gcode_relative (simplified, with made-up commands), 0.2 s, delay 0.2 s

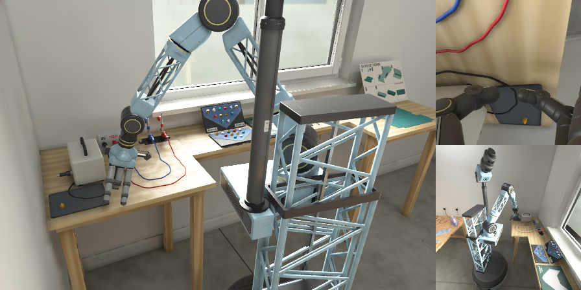R 346 597 56, 14 30 -94, -99 10 -11, 25, tips 0 -25 158, 30 122 159, 0 23 160, -30 125 157. Base. Camera -785 579 773, 84 -29 -46, -31 -95 3

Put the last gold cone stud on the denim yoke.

G91 G1 X-10.8 Y45.3 Z-1.2 A-1.2 B4.5 C3.6 S25.3
